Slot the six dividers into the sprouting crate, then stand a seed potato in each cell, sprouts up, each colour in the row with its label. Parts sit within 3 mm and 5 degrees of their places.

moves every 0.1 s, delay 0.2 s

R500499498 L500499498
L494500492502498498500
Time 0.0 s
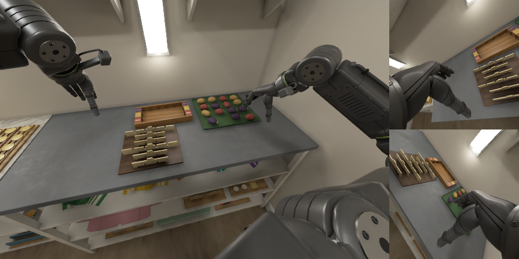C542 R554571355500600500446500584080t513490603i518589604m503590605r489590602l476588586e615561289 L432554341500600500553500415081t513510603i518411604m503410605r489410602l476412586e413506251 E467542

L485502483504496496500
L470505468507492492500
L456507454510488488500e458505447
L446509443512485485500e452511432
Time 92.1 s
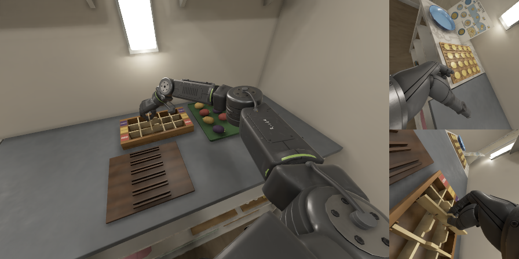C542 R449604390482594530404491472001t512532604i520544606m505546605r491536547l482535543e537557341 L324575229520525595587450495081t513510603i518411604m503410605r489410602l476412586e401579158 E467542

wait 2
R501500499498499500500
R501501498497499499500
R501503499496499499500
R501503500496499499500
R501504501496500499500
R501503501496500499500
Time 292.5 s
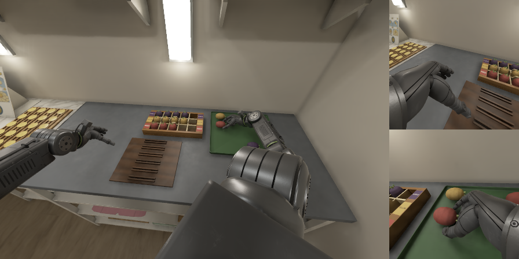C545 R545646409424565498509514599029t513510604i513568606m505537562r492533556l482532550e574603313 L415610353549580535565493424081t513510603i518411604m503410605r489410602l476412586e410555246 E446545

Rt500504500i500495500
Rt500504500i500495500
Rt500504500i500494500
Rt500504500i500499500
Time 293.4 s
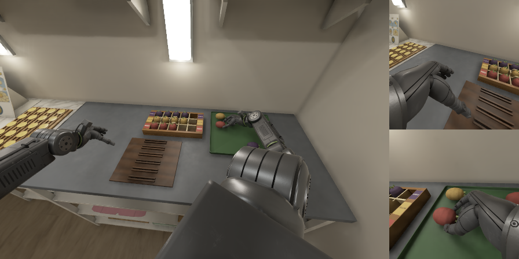C545 R545646409424565498509514599020t513516605i513561605m506537560r492533554l482533548e574603313 L415610353549580535565494424081t513510603i518411604m503410605r489410602l476412586e410555246 E446545

Ri502487497r500500498l500500498
Rt501514497i501487497m500500497r500500498l500500498
R501497499m500500497r500500498l500501498
R501490499i501486497r500500498
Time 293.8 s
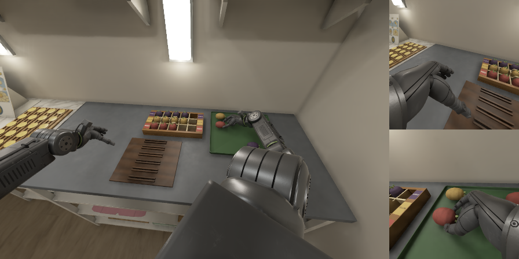C545 R545646409424565498509514599019t513517604i513561605m506537557r492533552l482533546e574603313 L415610352549580535565493424081t513510603i518411604m503410605r489410602l476412586e410555246 E446545

R500479498501499500500t501514497m500500498r500500498l500501498
R495464497505495498500t501515497i502485497m500501498r500501498
R488453496511489496500t501516497i502484496
R478456495519481493500t502518496i503482495l500501499
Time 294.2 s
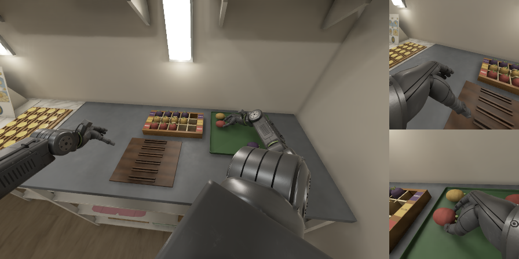C545 R545643409424565498508513599019t512517604i512561605m506537554r492533549l482534544e576602312 L415610352549580535565493424081t513510603i518411604m503410605r489410602l476412586e410555245 E446545

R470466493527474491500t502520495i503481494r499501499
R465477492531469490500
R464483491533467489500
R463485491534466489500r500501499
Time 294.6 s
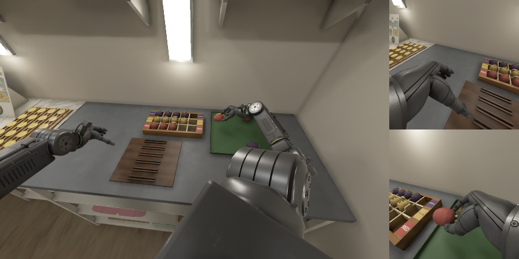C545 R538630408431573497486491599019t512517604i513560605m506538553r492535548l482535543e577602312 L415610353549580536565494424081t513510603i518411604m503410605r489410602l476412586e410555246 E446545

R463487490534466489500
R463488490534466488500
R463488490534466488500
R463489490533466488500
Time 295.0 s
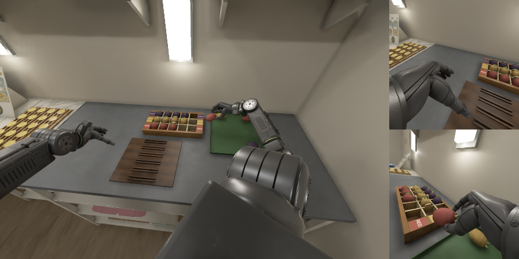C545 R526625405443582503447461575019t512517604i513560605m506538553r491536547l482535543e572604315 L415610352549580535565493424081t513510603i518411604m503410605r489410602l476412586e410555246 E446545

R464490490533466489500
R464491490533466489500
R464492489534466489500e490491519
R464492489534466488500e496484520
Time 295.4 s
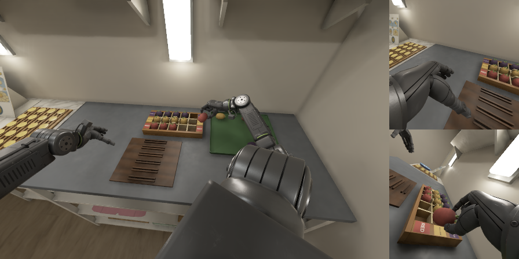C545 R513622403452586515419450529019t512517604i513560605m506538553r491536547l482535543e567604320 L415610352549580535565494424081t513510603i518411604m503410605r489410602l476412586e411555246 E446545

R465493489534467488500e498480521
R465494490533467488500e498477523
R465495490533467488500e495477523
R466499490533467488500e495476523
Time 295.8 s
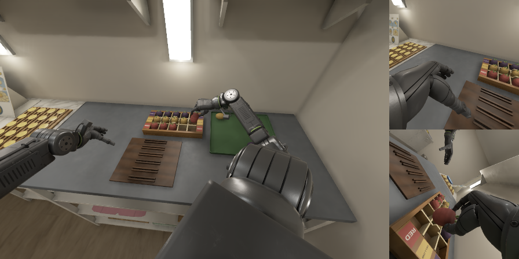C545 R500620401455583533412464470019t512517604i513560605m506538553r491536547l482535543e566598327 L415610352549580535565494424081t513510603i518411604m503410605r489410602l476412586e410555246 E446545

R468504490531468489500e491481520
R476515492524475491500e489491514
R484522494516483494500t503521495i502482495r500501500
R492519496
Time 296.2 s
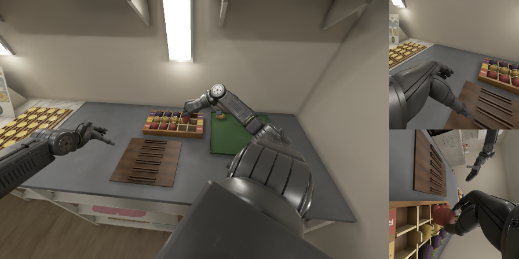C545 R489620399452576544425490435019t512517604i513560605m506538553r491536547l482535543e564592333 L415610352549580535565493424081t513510603i518411604m503410605r489410602l476412586e411554246 E446545

R497510497504496499500
hold
hold
hold
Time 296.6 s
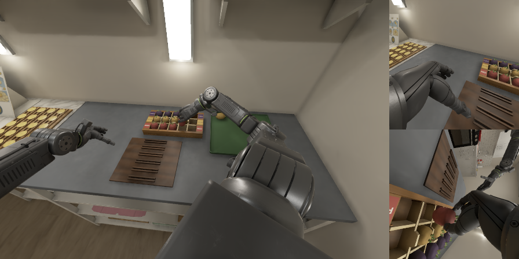C545 R486626398450573546432500426019t513517604i513560605m506538553r492536547l482535543e562593334 L415609352549580535565493424081t513510603i518411604m503410605r489410602l476412586e411554245 E446545

R500499498
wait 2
R501508499500501501500
R501518499500501502500
R500526499
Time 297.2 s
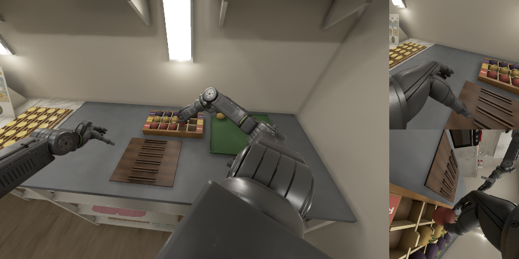C545 R486627398450573547432500427019t513517604i513560605m506538553r492536547l482535543e562593334 L415609352549580535565493424081t513510603i518411604m503410605r489410602l476412586e411554245 E446545

R500528499501500501500
R500524498
R500518498
hold
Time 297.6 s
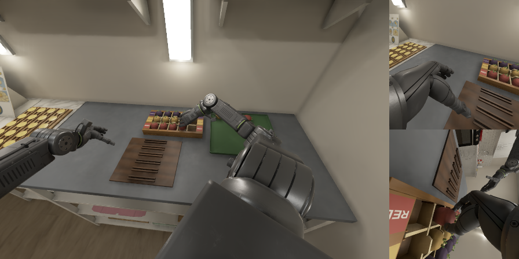C545 R486637398449572547432499427019t513517604i513560605m506538553r492536547l482535543e559597332 L415609352549580535565493424081t513510603i518411604m503410605r489410602l476412586e411554245 E446545

hold
R501500498
hold
hold
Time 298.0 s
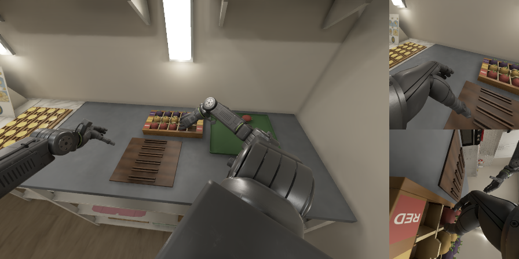C545 R486638398449572547432499427019t513517604i513560605m506538553r492536547l482535543e558598332 L415609352549580536565494424081t513510603i518411604m503410605r489410602l476412586e411554246 E446545

hold
Rt501510498i501490498
Rt501500500i500499500
Rt500499500i500501500
R500499499t500499500i500501500
Rt500498500i500502500
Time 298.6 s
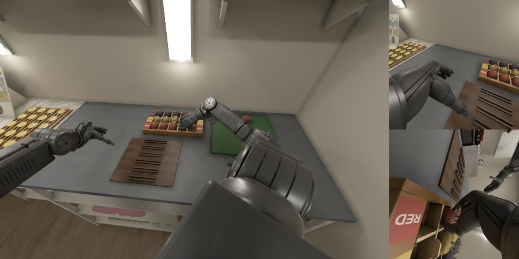C545 R486638398449572547432499427021t513516605i512562605m506538553r492536547l482535543e558598332 L415609353549580535565493424081t513510603i518411604m503410605r489410602l476412586e411554246 E446545

Rt501498500i501502500
Rt501492500i501508500m500499503r500498502l500499503
Rt500492500i500509500m500499506r500499503
Ri500506500m500499506r500498505l500498505
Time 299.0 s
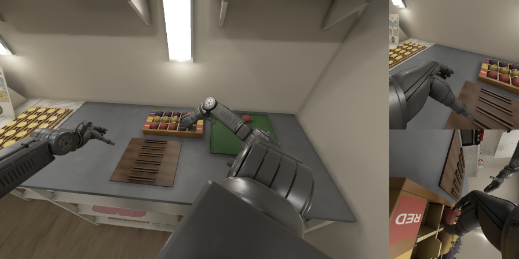C545 R486638398449572547432499427024t513514605i513564605m506538553r492536547l482535543e558598332 L415609352549580535565493424081t513510603i518411604m503410605r489410602l476412586e411554246 E446545

Rm500500505r500500504
Rm500500504r500500502l500500502
Rr500500502l501500501
R500492498l501500501
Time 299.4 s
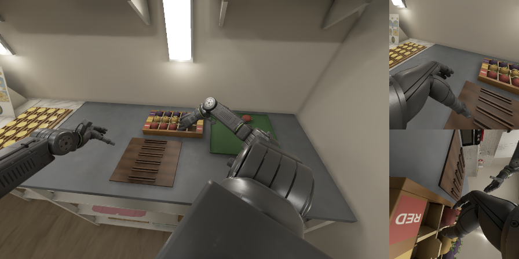C545 R486638398449572547432499427035t513507605i513572606m506536560r492534552l482533548e558598332 L415609352549580535565494424081t513510603i518411604m503410605r489410602l476412586e411554246 E446545

R501480498t500501500r500500502
R509468496495505502500l500500501
R524462492487513505500r500500501l500500501
R540467488478521508500
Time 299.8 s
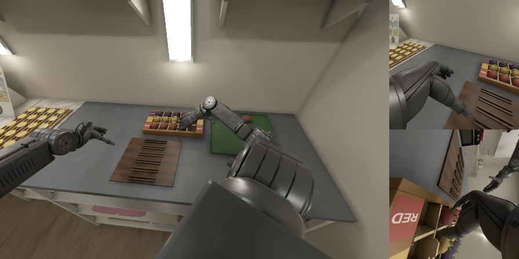C545 R486635398449572547432499427035t513507605i513572606m506536562r492534554l482533549e560597332 L415609352549580535565493424081t513510603i518411604m503410605r489410602l476412586e411554245 E446545

R551477485472527511500r500499501
R557487484469530512500e536504463
R560493483467532513500e534506459
R561495484467532513500
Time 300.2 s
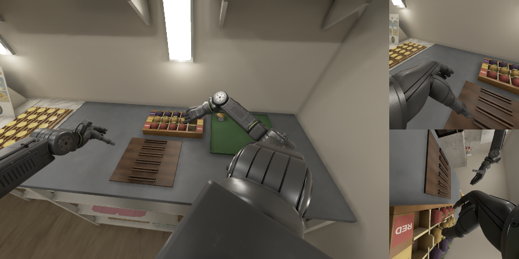C545 R499625394452578540417476449034t513507605i513572606m506536562r492534555l482533550e573596323 L415609352549580535565493424081t513510603i518411604m503410605r489410602l476412586e410554246 E446545

R561496483466533512500
R562497483466533512500
R562498483466533512500
R562499483467533513500e523495459
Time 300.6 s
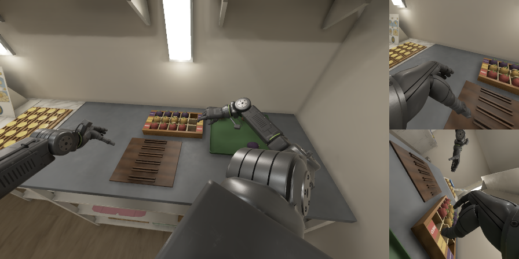C545 R519624389453584527412452496034t513507605i513572606m506536562r492534556l482533550e583598308 L415609352549579535565493424081t513510603i518411604m503410605r489410602l476412586e410555246 E446545

R562500484467533513500
R563502483467533512500
R563503483467533512500
R562504483467533512500e510495466
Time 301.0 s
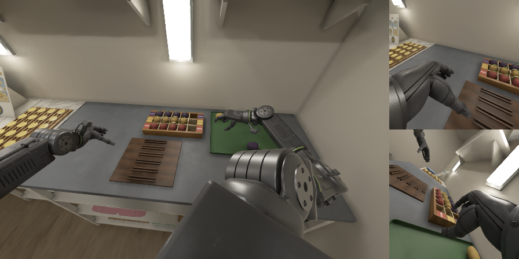C545 R542624382447584511432450553034t513507605i513572606m506536562r492534556l482533550e590596293 L415609353549579536565493424081t513510603i518411604m503410605r489410602l476412586e410555246 E446545

R562505483467532513500e504501470
R562506482467532513500e500505473
R562506482467532512500e498505477
R561509482467532512500e497505482
